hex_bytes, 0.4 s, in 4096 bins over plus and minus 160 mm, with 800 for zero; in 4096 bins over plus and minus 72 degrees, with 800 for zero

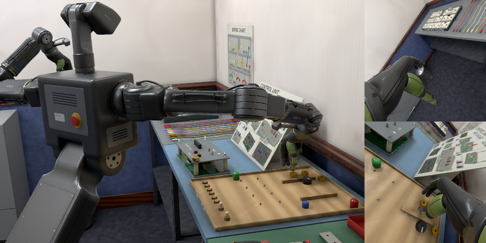R 348 523 1372, -1 100 -1, -18 1 98, 36, tips 15 21 124, 23 72 125, 6 73 125, -10 40 66, -21 40 59. L -534 257 1850, 0 100 0, -31 -1 -95, 96, tips 15 12 123, 21 -106 124, 4 -106 125, -13 -107 122, -28 -104 102. Base. Camera 579, -1 25 97, 100 5 0

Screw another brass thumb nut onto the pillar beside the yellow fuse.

80A80D80A8008008009E7800800800800800800800800800800800800800800800800800800800800800000800800800800800800800800800800800800800800800800800800
